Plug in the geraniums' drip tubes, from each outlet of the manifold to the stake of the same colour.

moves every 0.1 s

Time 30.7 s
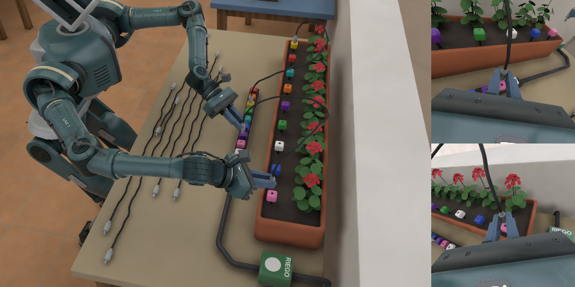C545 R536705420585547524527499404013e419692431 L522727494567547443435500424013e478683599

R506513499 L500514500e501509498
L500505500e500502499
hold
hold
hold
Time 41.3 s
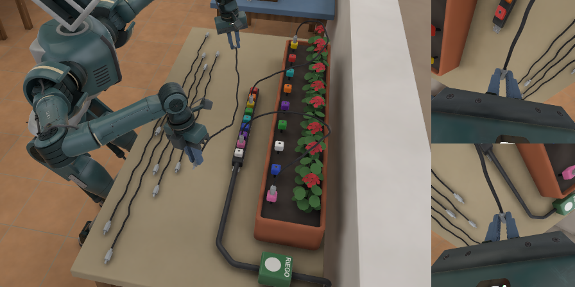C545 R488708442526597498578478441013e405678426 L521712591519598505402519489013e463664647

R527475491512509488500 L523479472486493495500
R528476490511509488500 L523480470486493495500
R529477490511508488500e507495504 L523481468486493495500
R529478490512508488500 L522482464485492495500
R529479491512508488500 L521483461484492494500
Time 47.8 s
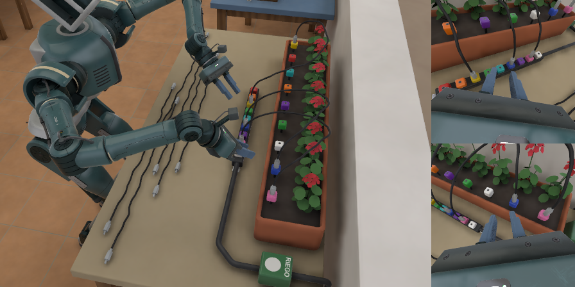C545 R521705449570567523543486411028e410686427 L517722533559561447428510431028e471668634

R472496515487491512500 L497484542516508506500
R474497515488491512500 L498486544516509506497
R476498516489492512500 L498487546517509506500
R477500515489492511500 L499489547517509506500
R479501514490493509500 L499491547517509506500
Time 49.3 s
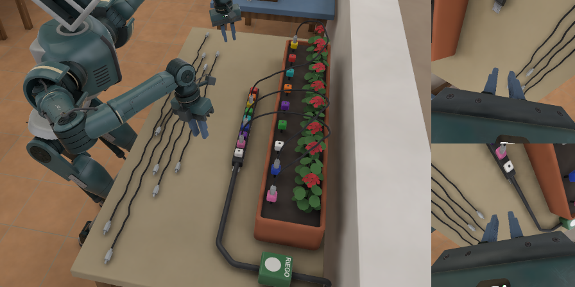C545 R488711469521597492583478448022e416673433 L515714609517598507402518491022e452663659

R481521508489492511500 L493517544517508506500
R480524506488492511500 L491520540516508505500e497513510
R480525505487491512500 L490522536515508505500
R482525504487491512500 L490523529514507505500
R483526503488491512500 L489525524513506504500
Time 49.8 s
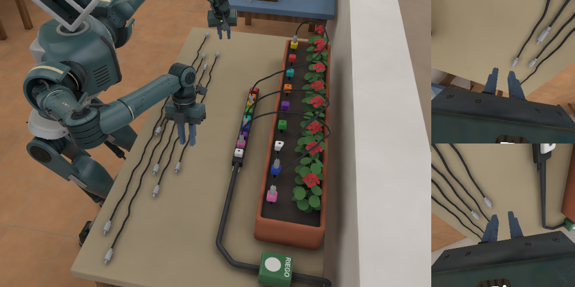C545 R478723473503596472593487466022e422673437 L510724630510594533401508510022e450668664

R483527501488491512500e513500511 L487526520512506504500e499513506
R483527500488491511500e513494513 L486526517511506504500e500515506
R485524500491494508500e509496509 L488524512508504503500
R488520499495497505500 L490520508
R493513499497498503500 L493512504
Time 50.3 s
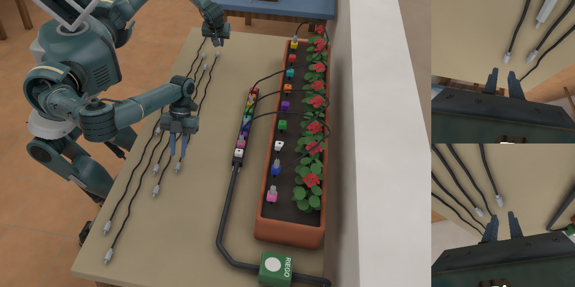C545 R470737473492589455598499479022e428673441 L504737638509588547402500519022e449675668

R498504500499499501500
hold
L500500500
R500501500 L500502500
R500511501 L500512500
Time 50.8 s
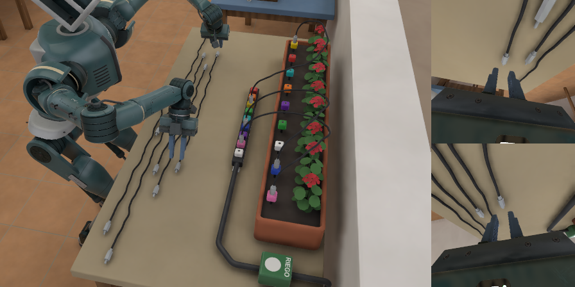C545 R470738473491588454598499480022e428674442 L503739639509588547402500518022e449675668

R500521501 L500521500500501500500e504512500
R500524500 L501524500e504514501
R500520500 L500521501
R500515500 L500515500
R500510500 L500509500e502505499
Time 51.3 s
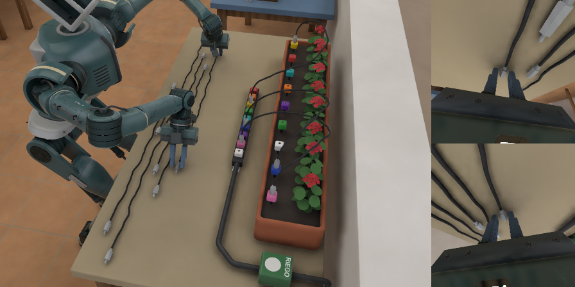C545 R470748473491588454598500480022e430678442 L503749639509588547402500519022e450680668

R500505500 L500505500e501506500
Le500506501
hold
hold
hold
R500503500501501500478 L500502500500500500478
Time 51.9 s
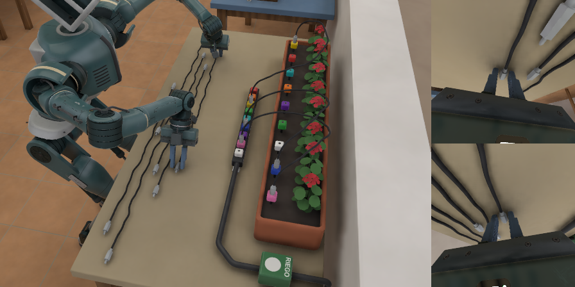C545 R470749473491588454598499480022e430679442 L503750639509588547402500519022e451682668

hold
R500503500500500500500
hold
hold
hold
R501494500501501499500 L502494499499499500500
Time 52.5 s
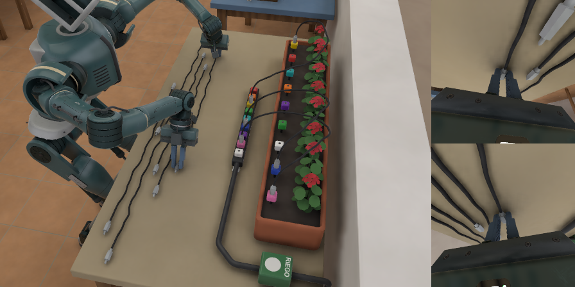C545 R469749473491588454598499480013e430679442 L503750639509588547402500519013e451682668

R503480502503502497500 L503479497496498499500
R507465504506504494500 L504465494492496497500
R510459505510507491500 L506458492488494495500
R514460504512508490500 L512458491485492495500
R518462503512508489500 L516459490485491495500
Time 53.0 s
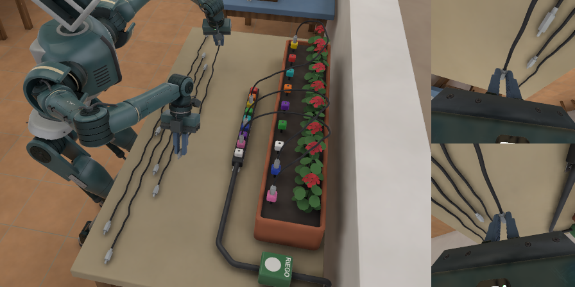C545 R474732475499594467595491470013e424673438 L506733635511594532401508510013e446679671

R522464503511508489500e489488496 L520461489485491495500
R525466503511509489500 L523463487484492494500
R527468503512509489500 L525466486484492494500
R530471503512508489500 L527468485484492494500
R532474503511508489500 L529469484484492494500
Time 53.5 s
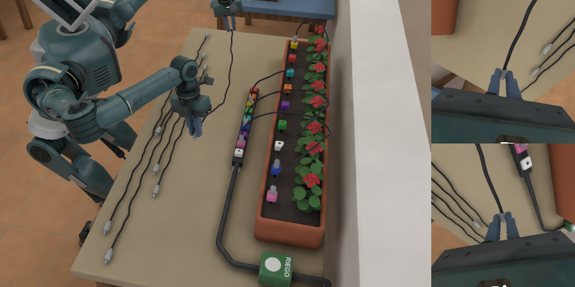C545 R487714476515598487586481453013e421669437 L518713628517598506402518490013e449675668

R533476505511508489500 L530471484485492495500
R534477505511508489500 L532472483485491494500e511489486
R534480505511507489500 L532475482485491494500e511490486
R535481506511508489500 L532476480484492494500
R536482508511508489500 L533477478484492494500
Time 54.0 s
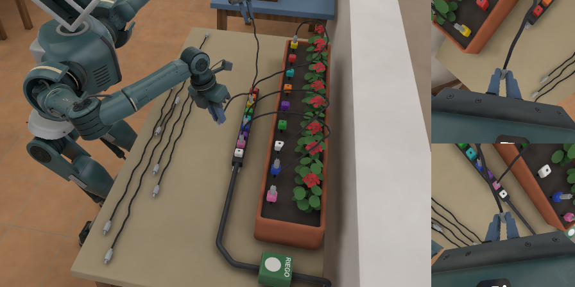C545 R505702479533594504573477436013e424669440 L535699618528594482407521469013e455670660

R536484511511508489500 L532479476484492494500
R536485514511508489500 L530480473484492494500
R534487519511508489500 L527483469484491494500
R530490525511508489500 L524486465484491494500
R525496531512508488500e508502507 L519491461484492494500
